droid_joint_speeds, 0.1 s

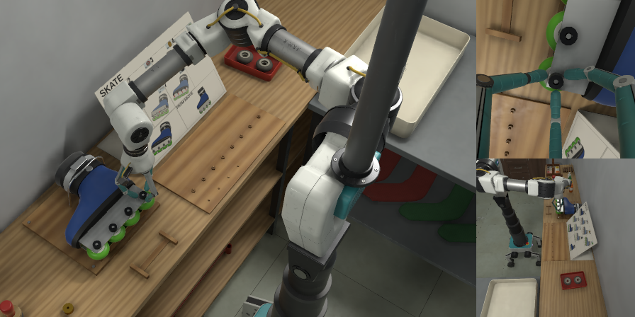R joints 91 17 -114 85 -88 66 -96, 497 26 95, 0 -1 -100, 96 -29 0, 27, tips 0 -20 199, 18 10 200, -17 10 200. Torso joints 453. Base. Camera -178 689 1487, 30 -52 -80, -84 -55 4

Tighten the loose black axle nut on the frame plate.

[0.19, 0.00, -0.08, 0.09, 0.13, -0.02, -2.19, 0.85, 0.000, 0.010, 0.000, -0.011, -0.001, 0.001, 0.016, -0.010, 0.000, -0.064, 0.000, 0.000, 0.00]
